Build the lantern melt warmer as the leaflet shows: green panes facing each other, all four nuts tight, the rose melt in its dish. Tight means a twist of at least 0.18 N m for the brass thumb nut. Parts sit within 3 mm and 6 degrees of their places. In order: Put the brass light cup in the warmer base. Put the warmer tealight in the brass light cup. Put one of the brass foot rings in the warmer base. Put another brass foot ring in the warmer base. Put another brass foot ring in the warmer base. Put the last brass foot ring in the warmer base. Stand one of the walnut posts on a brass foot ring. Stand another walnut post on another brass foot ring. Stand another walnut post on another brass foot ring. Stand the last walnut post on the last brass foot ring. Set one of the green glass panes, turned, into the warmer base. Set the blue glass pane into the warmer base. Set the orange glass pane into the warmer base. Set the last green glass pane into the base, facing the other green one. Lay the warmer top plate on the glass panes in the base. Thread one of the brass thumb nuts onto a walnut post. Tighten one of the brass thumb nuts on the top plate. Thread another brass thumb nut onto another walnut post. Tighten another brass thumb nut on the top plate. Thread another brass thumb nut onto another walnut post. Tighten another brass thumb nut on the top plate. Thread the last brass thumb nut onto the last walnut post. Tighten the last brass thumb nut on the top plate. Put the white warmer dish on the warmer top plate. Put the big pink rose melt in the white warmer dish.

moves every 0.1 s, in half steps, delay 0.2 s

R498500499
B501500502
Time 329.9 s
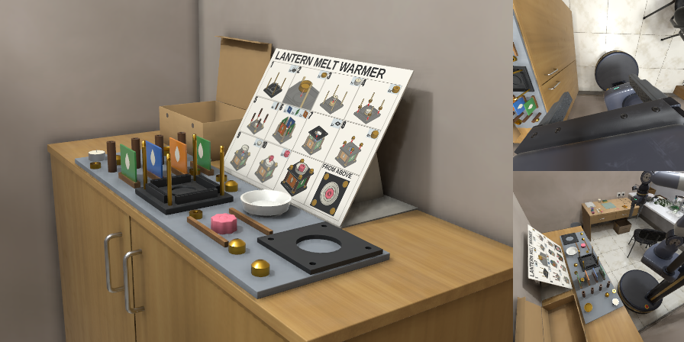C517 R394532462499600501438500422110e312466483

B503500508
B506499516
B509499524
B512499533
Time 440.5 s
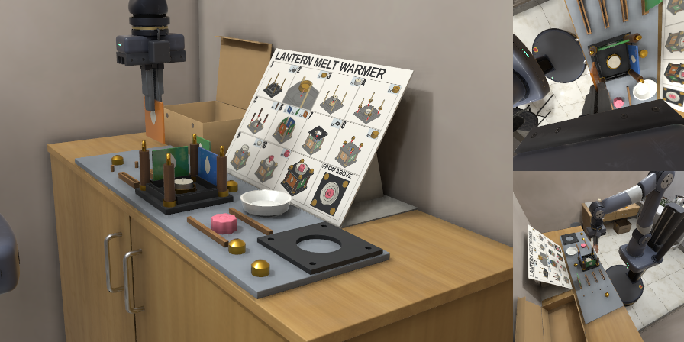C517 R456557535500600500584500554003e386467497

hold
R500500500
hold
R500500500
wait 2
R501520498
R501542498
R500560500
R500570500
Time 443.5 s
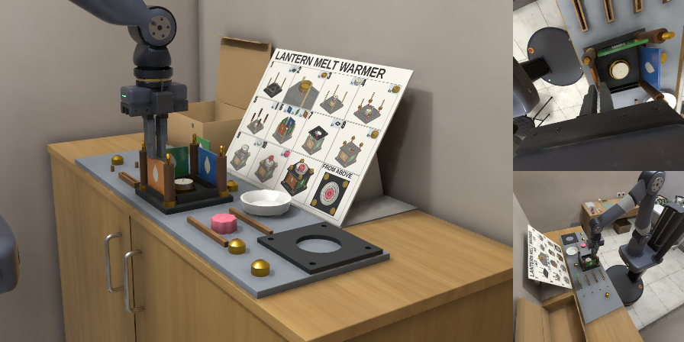C517 R456578535499600500584501554008e395470502

R530482593
R533490612
R535498619501500498500
R535504619
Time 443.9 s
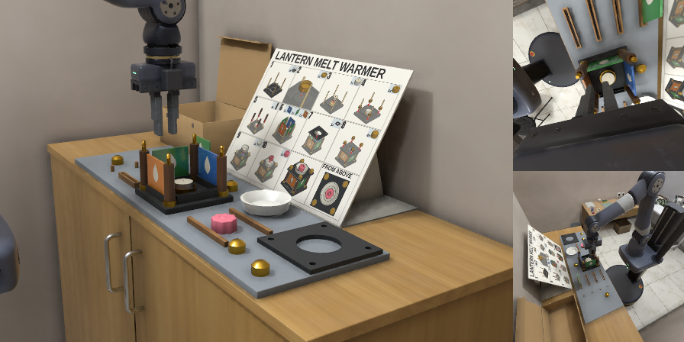C517 R461570551499600499584501554020e401473510

R535512612
R534516605
R526520583
R516520555
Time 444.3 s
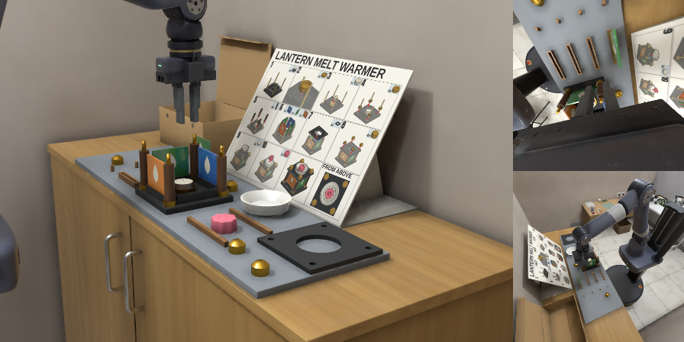C517 R468572577500600499584501554020e411482526

R509518530
R503512512
R501506503
hold
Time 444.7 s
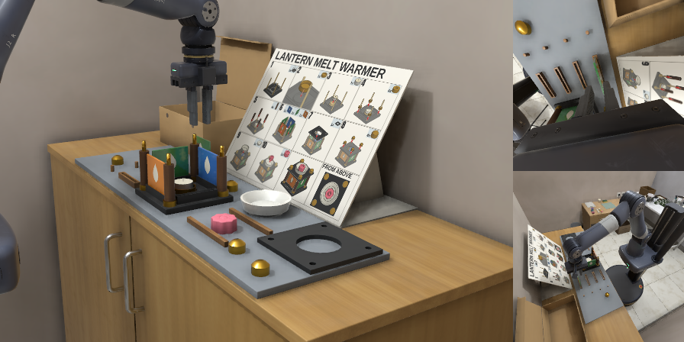C517 R472576588500600499584501554020e415487531

hold
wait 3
R500498496
hold
hold
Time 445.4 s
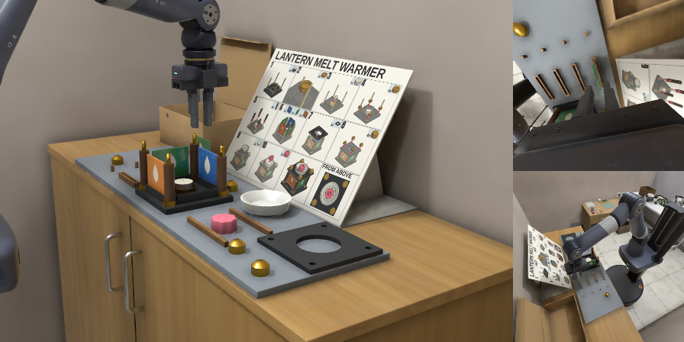C517 R472577588500600500584500554020e415488532

hold
R497518497
R497538497
R499544497
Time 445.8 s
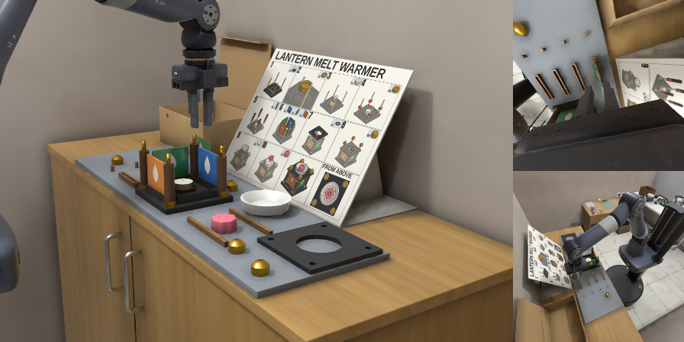C517 R472579588500600500584500554020e415488532

R499538497
R499526497
R499514497
R499506497
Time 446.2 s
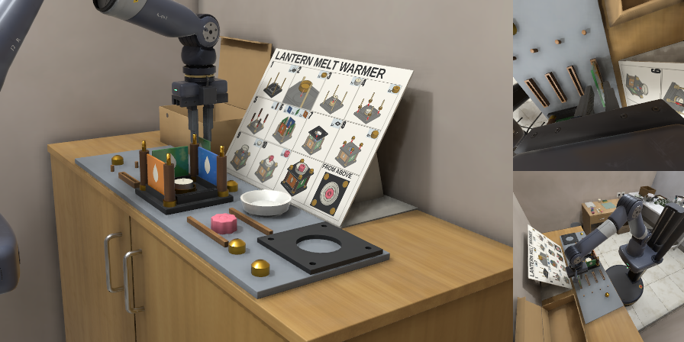C517 R472587588500600499584500554020e417490534

hold
hold
R499498497502500501480
hold
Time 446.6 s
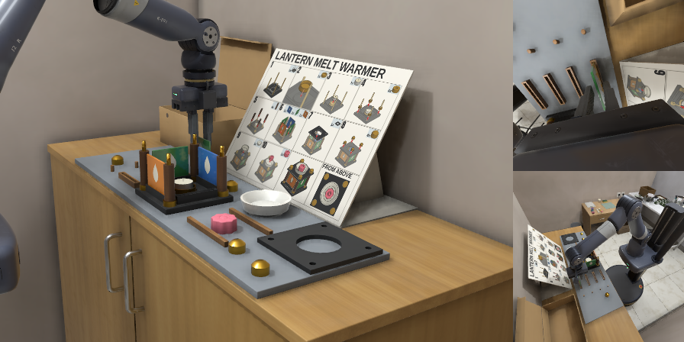C517 R472588588500600500584500554020e417491534

hold
hold
hold
hold
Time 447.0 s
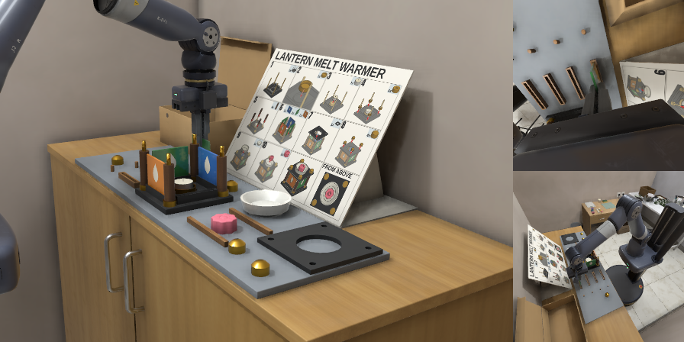C517 R472588588500600500584500554003e417490534

R499478497
R499452497500502500500
R499418493500508500500
R500394485500520500500
R501388457500546500500
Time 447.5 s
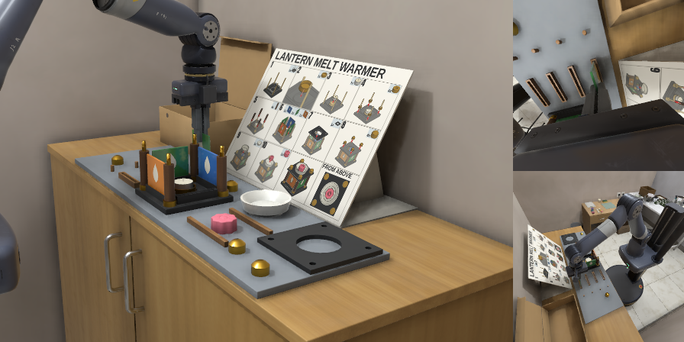C517 R472583588500600500584500554003e416489533

R503402425500572500500
R503422401500588500500
R504446389500596500500
R506466379500600500500
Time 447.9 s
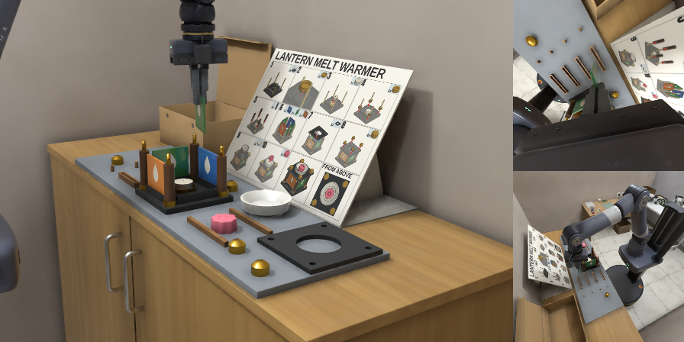C517 R472559577500600500599500515003e409479520

R505480376499600502500
R505494376499592502500
R505506380498582499500
R504514402498560499500
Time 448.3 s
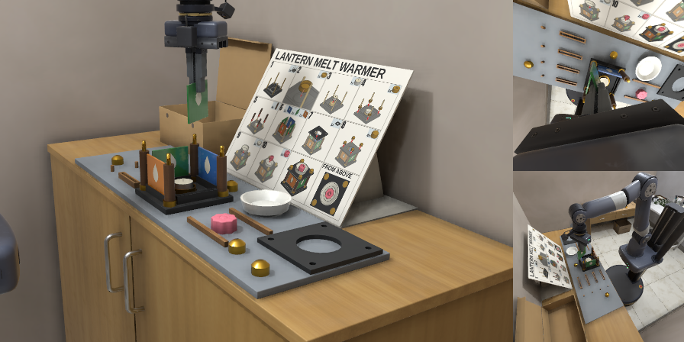C517 R473553554500600500587500451003e403473509

R503518432498536499500
R501518461498518499500
R501516481500506500500
hold
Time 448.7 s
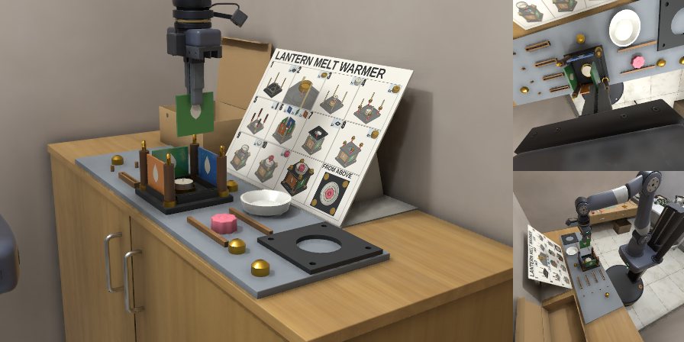C517 R474556532500600500555500417003e399471501

R499502497500500500500
hold
hold
hold
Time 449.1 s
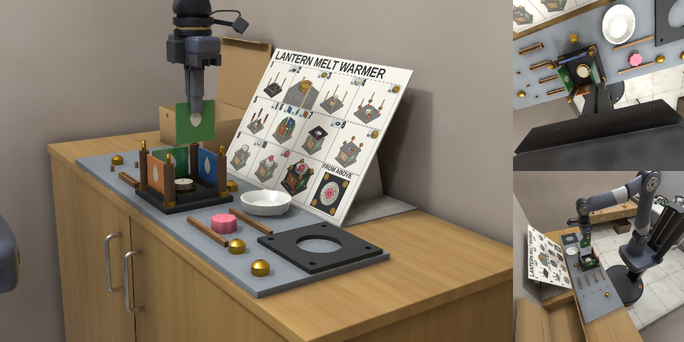C517 R474557531500600499554500416003e399471501

hold
R500500500
hold
R500500500
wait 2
R500520500
R501542498
R499562497
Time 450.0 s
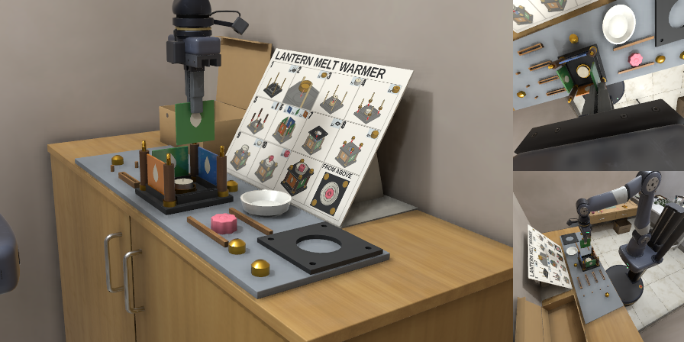C517 R474559531500600500554500416003e400471501

R499570497502500501500
R500574500
R501566498502500501500
R498548499
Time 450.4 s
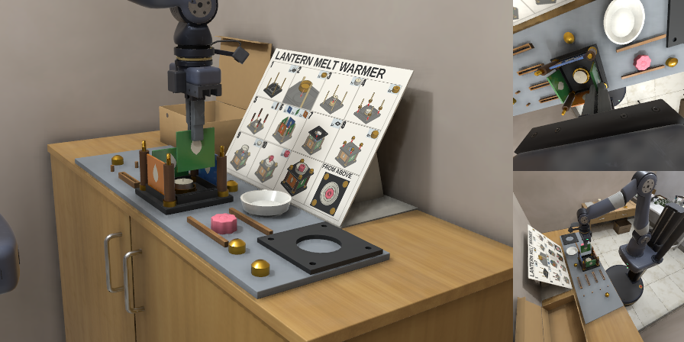C517 R474574531499600500554501416003e406473503

R498528499
R498520499
R501520498
R500518500
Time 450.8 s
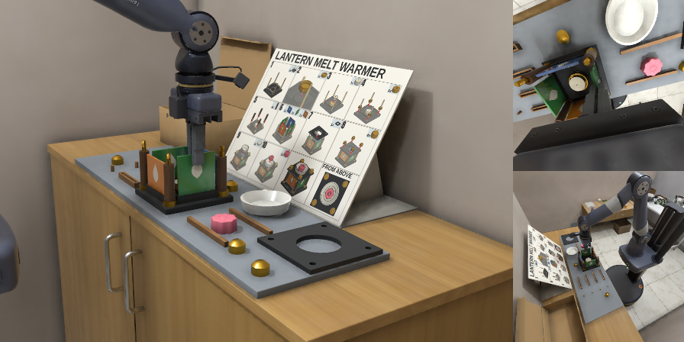C517 R474582531499600500554501416003e410475505

R500510500500500500514
R500504500500498500506
hold
hold
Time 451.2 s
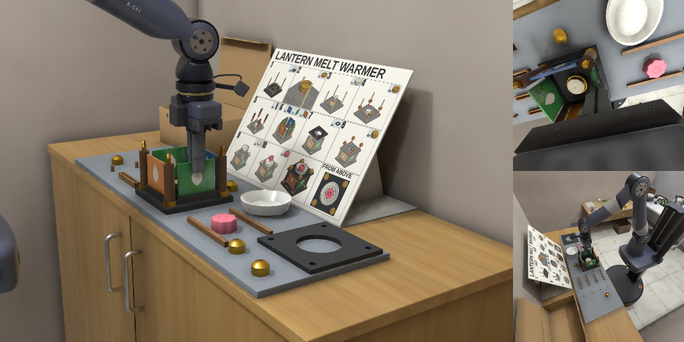C517 R474585531498600500554501416008e411476505

hold
hold
R499478497
R499458497
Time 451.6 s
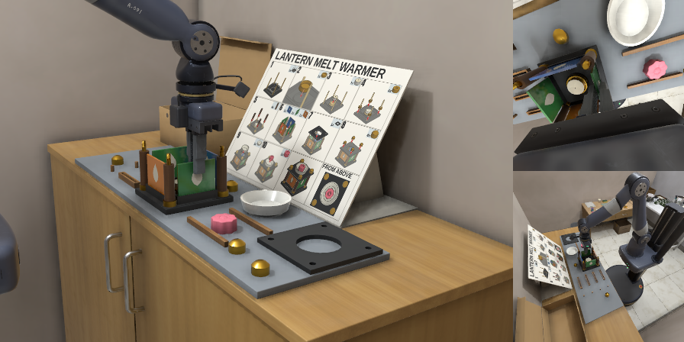C517 R474585531498600500555501416008e411476505

R502446496
R508450492
R531468474
R558490451500502500540
